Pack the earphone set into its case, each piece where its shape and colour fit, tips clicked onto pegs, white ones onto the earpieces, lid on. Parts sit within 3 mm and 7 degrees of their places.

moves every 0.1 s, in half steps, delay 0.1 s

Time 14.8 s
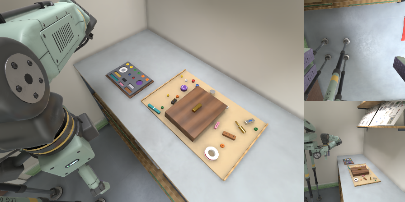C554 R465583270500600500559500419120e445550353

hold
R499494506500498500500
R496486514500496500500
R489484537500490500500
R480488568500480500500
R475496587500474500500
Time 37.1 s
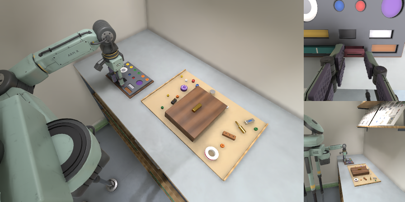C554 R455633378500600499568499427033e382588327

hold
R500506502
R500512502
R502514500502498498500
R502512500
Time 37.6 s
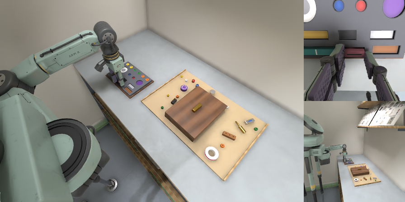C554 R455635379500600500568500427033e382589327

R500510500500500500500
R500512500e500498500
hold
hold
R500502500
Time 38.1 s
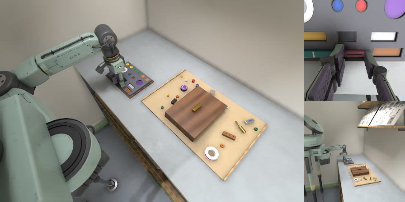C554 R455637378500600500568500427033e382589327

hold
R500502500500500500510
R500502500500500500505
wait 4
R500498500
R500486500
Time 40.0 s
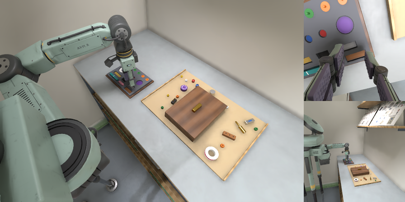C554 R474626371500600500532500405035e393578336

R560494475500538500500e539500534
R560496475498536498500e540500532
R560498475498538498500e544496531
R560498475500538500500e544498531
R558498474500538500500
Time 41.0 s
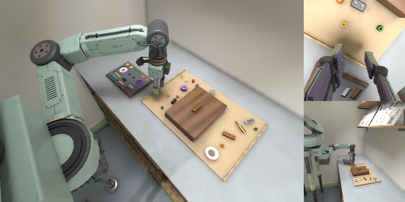C554 R504625357500600500466500406035e415579352

R560506475500538500500
R556510476500534500500
R548514479500530498500
R535516485500522498500
R522516491500514498500
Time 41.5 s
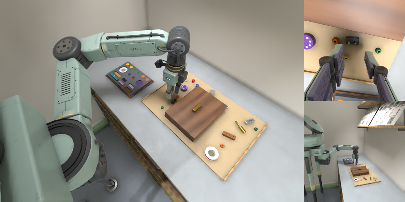C554 R520628351500600500436500423035e432581358

hold
hold
hold
R500500500
hold
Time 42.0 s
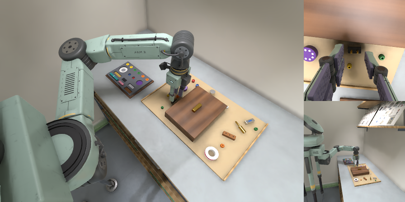C554 R522630350501600500433501426035e433582358

R500508500e498498500
R500522500e500504500
R500532502500500502500e500512502
R500536502e500516502
R500530500
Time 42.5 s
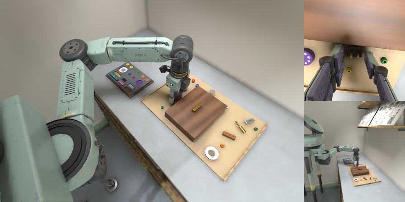C554 R522635350500600500433500425035e433583358

R500520500
R500508500
hold
hold
R500500500500502500465
hold
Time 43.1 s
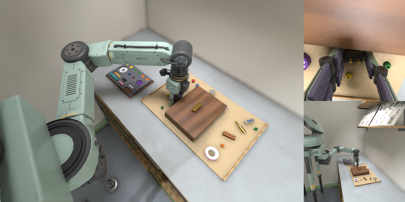C554 R522638350500600500433500425035e433585358

hold
hold
hold
hold
hold
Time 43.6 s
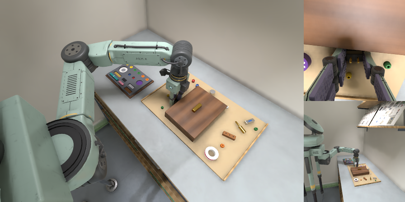C554 R522638350500600500433500426027e433585358

hold
hold
hold
R500488500
R500472500
R498450500
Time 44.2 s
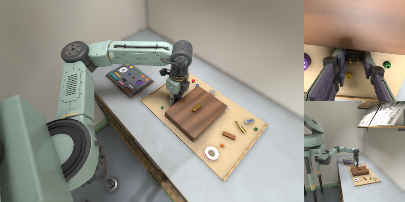C554 R522637350500600500433500426027e433585358

R498432502500498500500e497466495
R485432508500490500500e485464492
R471446518498480500500e473470488
R458464526498470500500
R449478531500464500500
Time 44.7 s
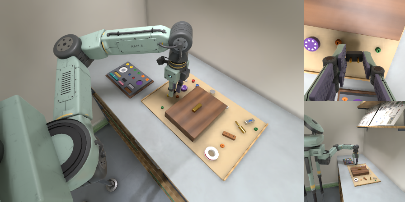C554 R518621353500600500440500420027e427576356

R445490532500462502500
R445496532500464502500
R445500532500464500500e449494476
R445502532500462500500
R443504532500462500500
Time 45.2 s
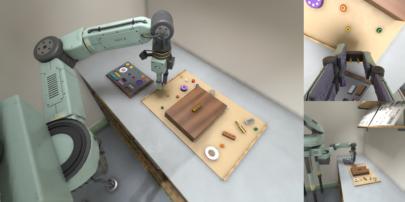C554 R503619361500600500471500404027e413576350

R445506532500464502500
R445508532500462502500
R447508533500462500500e459496474
R444510534502462500500
R445512532502462500500
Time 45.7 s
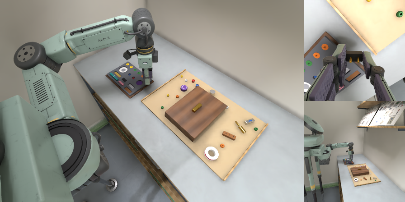C554 R490621369500600499502499400027e404576345

R445514532500464500500
R445514532500464502500
R445516532500462502500e469500475
R445518532500462500500
R447520531500464500500
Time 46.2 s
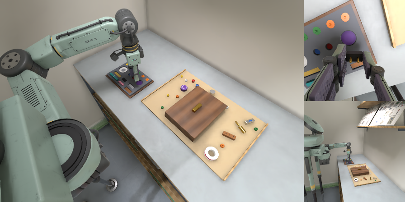C554 R475625377500600500536500407027e395578338

R445522530500464500500
R449524529502466500500
R455524528502470500500e482506483
R469524520500478502500e489504490
R482520512500486502500e495502495
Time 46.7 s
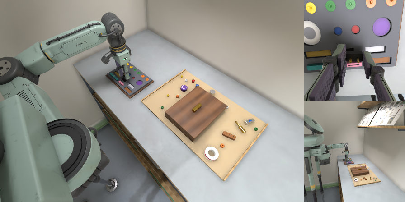C554 R461631386500600500565500424027e388581332

R491512505
hold
R500500500
hold
hold
R500506500500500498500
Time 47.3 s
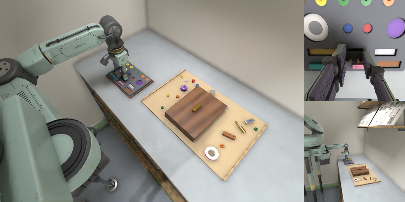C554 R459633387500600500568500426027e388581332

R500512500
R500516500
R502514500
R502512500
R500510500
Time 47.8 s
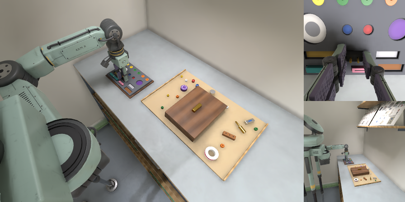C554 R459637387500600500568500427027e387583332

hold
hold
R500504500500500500510
R500504500500500500506
hold
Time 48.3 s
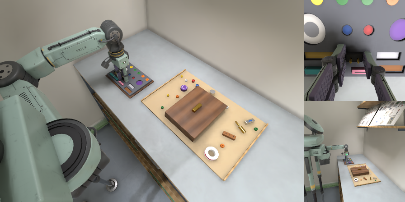C554 R459637387500600500568500427034e387584332

R500500500
R500498500
R500488500
R500474500
R502460498
R507454495500502500495
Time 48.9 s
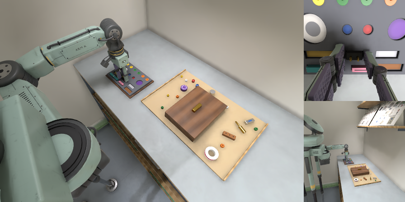C554 R459635387500600500568500427033e387583332

R527458482500508500500e511472506
R549468467500516500500e518476513
R572476450500524500500e529480522
R586480440500528500500e538488532
R591484435498530500500e547486537
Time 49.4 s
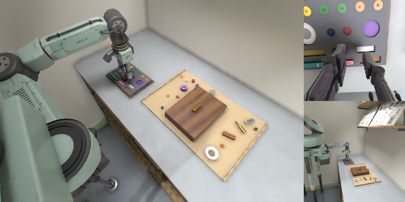C554 R471625378501600500557500418028e393576336

R591488435498530500500e551486538
R593490435500530500500e561488541
R592492437500528500500e565490542
R594492435498530500500e571490543
R593494435498530498500e575486537
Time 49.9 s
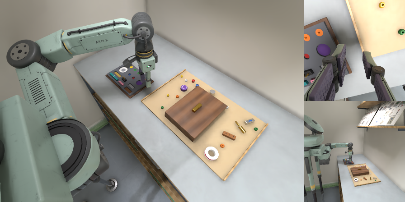C554 R496622361500600500533500406028e410572347

R595496433500530498500e584488537
R593498433500530500500e592488534
R593498435498530500500e597492530
R594500435498530498500e599494525
R594502435500530498500e604494519
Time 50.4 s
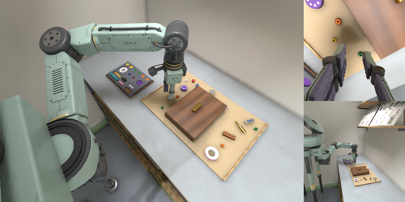C554 R520621344500600500506500400028e434569356

R592502437500530498500e605496514
R593502435500530498500e606498508
R593504435498528498500e607500500
R595508433498530500500e612502492
R593510435500530500500e609502486
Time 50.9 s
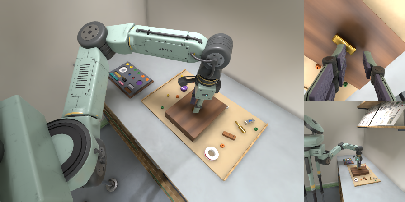C554 R545622327500600499479499402028e464568357

R593514435500530498500e608508480
R592516437500528498500e603512475
R581524445500526498500e591516473
R570528452500522498500e575518475
R547530469500516498500e549518483
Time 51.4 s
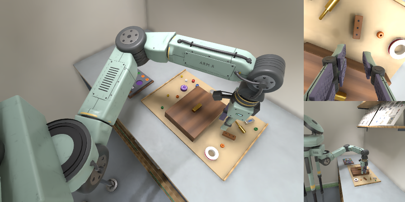C554 R569626310499600500454499411028e490571350

R524526485
R508516497500502498500
hold
hold
hold
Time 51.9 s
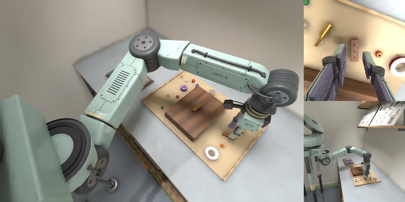C554 R574631307500600500450500414028e494574349

hold
hold
R498500500
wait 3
R500512502500502500500
R500526502
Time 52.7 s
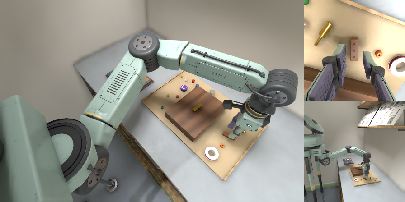C554 R573631307500600500450500414028e493574349

R500532502500502500500
R500530500500502500500
R500520500
R500512500
R500504500
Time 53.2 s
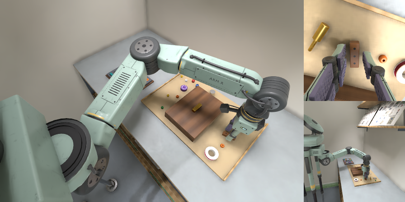C554 R573638307500600500448500414028e494578350

hold
hold
R500500500500500500472
hold
hold
hold
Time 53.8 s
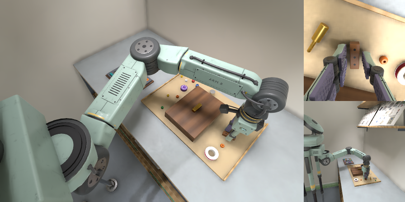C554 R573638307500600500448500414020e493578350

hold
hold
hold
hold
hold
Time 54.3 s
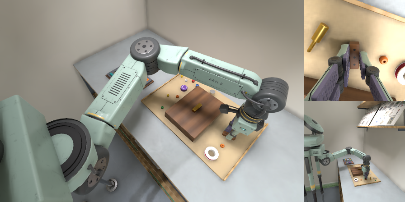C554 R573638307500600500448500414015e493578350

hold
R500488500
R498474502e496480497
R489452506e486470500
R474438514500502500500e471468506
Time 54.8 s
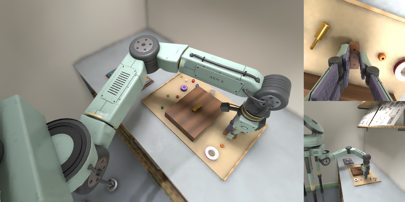C554 R573634307500600500448500414015e493576350

R449440529500504500500e445474518
R425450543500506502500e421480527
R414466550500506502500e407488529
R409476553500506502500e401496526
R407486553500508502500e400504522
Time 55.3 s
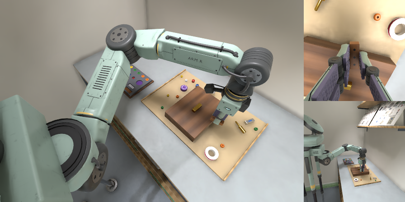C554 R556621317501600500445500417015e477570355

R405490555500508502500e394508517
R405496555500508502500e395512511
R405500555500508502500e394516505
R405502555500506502500e393520498
R405504557500506502500e392524492
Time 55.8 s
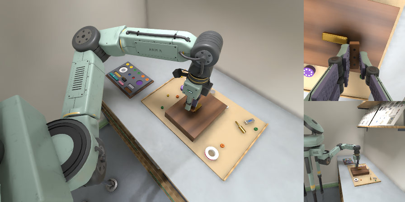C554 R531619331500600500439500421015e448572358

R407506555500508502500e392504480
R405508555500508502500e387492469
R405508553500506502500e394504466
R407510553500506500500e402520463
R407514555500508500500e407522458
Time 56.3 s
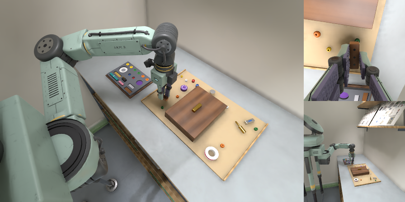C554 R506621346500600500434500425015e419575353

R407514555500508502500e411498448
R407516553502506502500e419496446
R407518553502506502500e423510446
R407522553500508500500e431530449
R412524552500508500500e446532456
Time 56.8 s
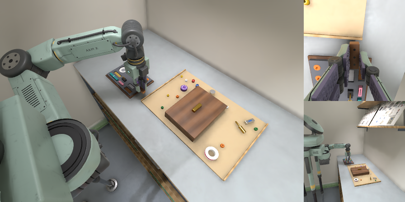C554 R478626361501600499429500430015e392580337

R425526543e459528464
R442526534502504502500e468522471
R467524519
R489522506
R500514502
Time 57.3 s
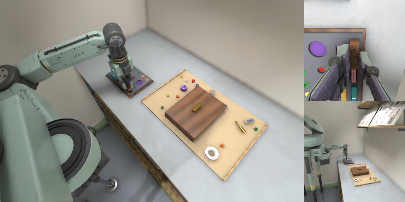C554 R465632369500600499426500432015e385586330

hold
hold
hold
R500506498
R500512498
R500514500
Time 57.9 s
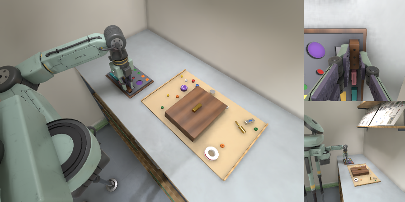C554 R465634369500600500426500432015e385587330

R502512500
R502510500
R500510500
hold
hold
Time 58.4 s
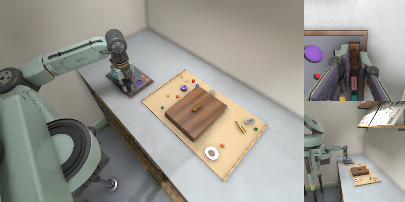C554 R466637369500600500426500432015e385589330

hold
hold
R500502500500500500510
R500502500500500500505
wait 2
R500494500
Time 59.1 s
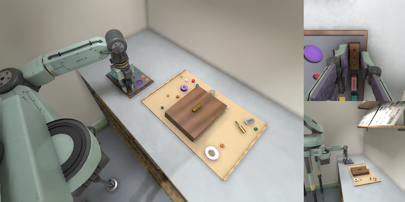C554 R466637369500600500426500432020e385589330

R500482500
R508472497500498500500
R521468493500494500500e514474512
R542468486500488500506e527470524
R570470476500482500500e543468539
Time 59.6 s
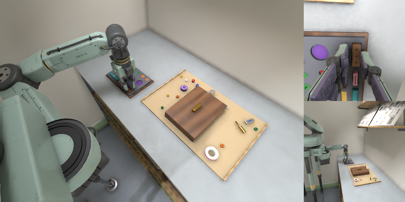C554 R469632368500600500429500430020e386586331

R592474467500478500500e561468551
R600480464500476500500e575468556
R605482463500474500500e581468554
R607484463500474498500e588464549
R605488463498474498500e589464541
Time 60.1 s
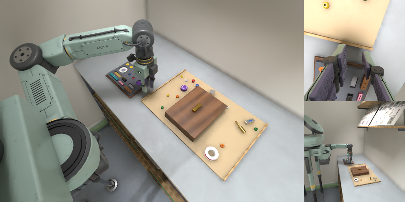C554 R497625358500600500447500415026e408575347

R604490465498474498500
R607490463500474500500
R607490463500474500500
R605492463500474498500e602474519
R605492463500474498500e603476513
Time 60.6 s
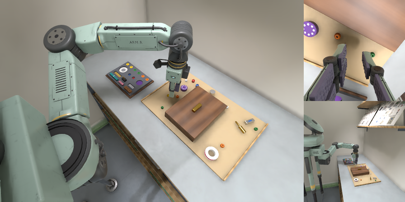C554 R525622348499600500469500405026e435567355

R605494463500474498500e604480507
R605496463500474498500e605484501
R604498465500474498500e604484493
R604496465500474498500
R607498463500474498500
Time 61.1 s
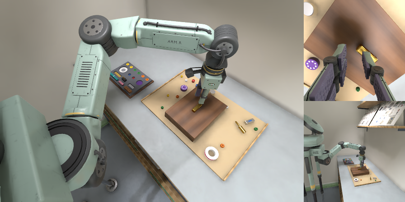C554 R550621340499600500490500400026e458563356

R605502463500474498500
R604504465500474498500e603500471
R606506465500472498500e603500463
R604508465502474498500e599508458
R604514465502474498500e598516452
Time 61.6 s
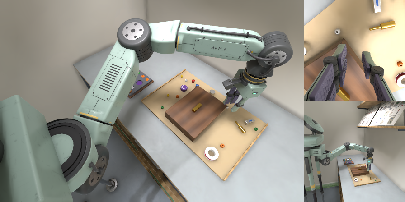C554 R578622330499600499515500401026e487563349

R598522466500476498500e592520451
R583530472500480498500e577524455
R555534484500486498500
R529534492
R508524501
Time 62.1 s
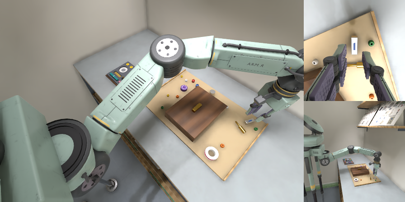C554 R599629322499600499532500405026e510570336

R500510502502500498500
hold
hold
hold
R500514502
R500526502
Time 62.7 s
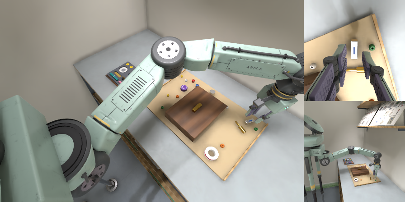C554 R599631323500600500532500405026e510571337

R498534500
R500530500
R500522500
R500512500
hold
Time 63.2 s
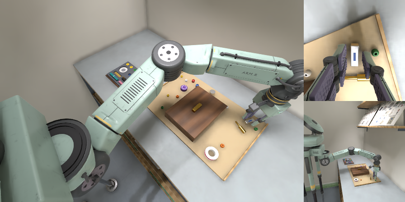C554 R599638323500600500532500405026e510574338

hold
R500500500498500500474
hold
hold
hold
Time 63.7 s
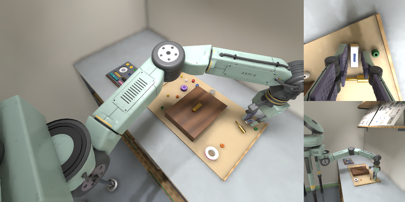C554 R599638323500600500532500405016e510574338

hold
hold
hold
hold
hold
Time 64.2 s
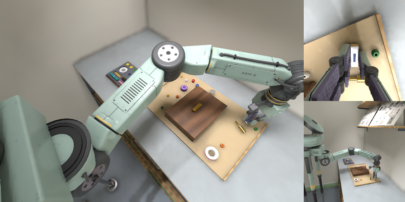C554 R599638323500600500532500405013e510574338

hold
R500488500e496486497
R498472502500502500500
R485450506500504500500
R468440513500508500500
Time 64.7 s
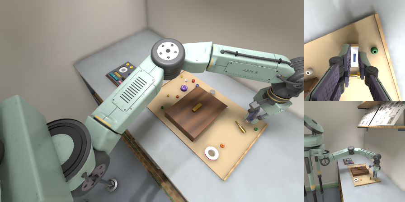C554 R599634323500600500532499405013e510572338

R440440525500516500500e443462530
R416452534500522500500e421464541
R403466540500524502500e404474546
R399476544500526502500e405482543
R397486543500526502500e401488538
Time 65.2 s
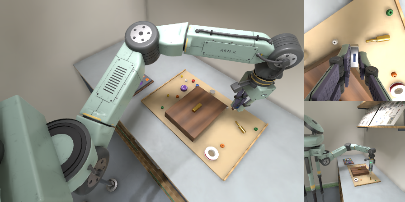C554 R577621332501600500513500401013e487563348

R395490543500526502500e398494533
R395494543500526502500e397500529
R397496543500528502500e397504523
R397500543497528504500e398508517
R397502543497526504500e397510511
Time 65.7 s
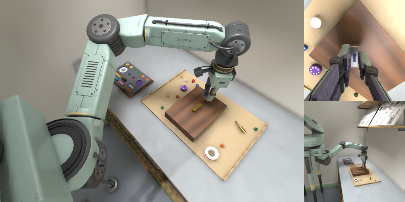C554 R552619342501600501491501400013e465562355

R397504541500526502500e396514505
R397506541500526502500e395516499
R395508543500528502500e396520493
R399510544500526502500e399526489
R399510544500526500500e402526481
